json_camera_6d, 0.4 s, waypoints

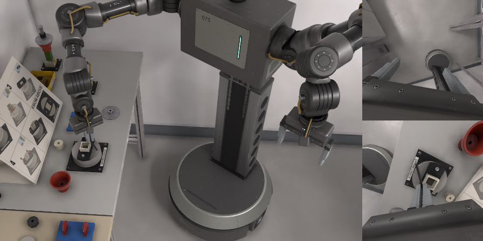R -346 68 1675, -2 69 72, -83 39 -40, 4. L 322 78 1189, 0 65 76, -80 -46 39, 110. Camera 1413, 0 -65 -76
{"right": {"position": [-0.346, 0.068, 1.675], "rotation": [0.559, 0.605, -0.567, -0.829, 0.393, -0.397], "gripper": 0.004}, "left": {"position": [0.322, 0.078, 1.189], "rotation": [-0.602, 0.603, -0.523, -0.798, -0.456, 0.393], "gripper": 0.110}}

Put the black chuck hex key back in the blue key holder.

{"right": {"position": [-0.348, 0.053, 1.664], "rotation": [0.562, 0.602, -0.567, -0.827, 0.396, -0.400], "gripper": 0.000}, "left": {"position": [0.321, 0.078, 1.189], "rotation": [-0.604, 0.602, -0.522, -0.797, -0.458, 0.394], "gripper": 0.110}}
